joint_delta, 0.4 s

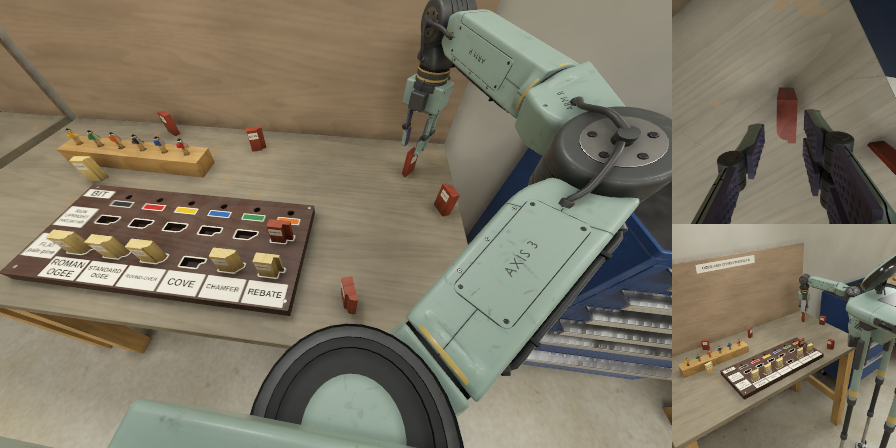R joints 48 112 -91 73 -69 95 59, 812 -101 102, 1 0 -100, -54 -84 0, 33. Torso joints 606. Base. Head 9 52. Camera 231 11 470, 61 9 -78, 15 -99 0

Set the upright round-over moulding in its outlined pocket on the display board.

R509475482527482468516500 B500500500
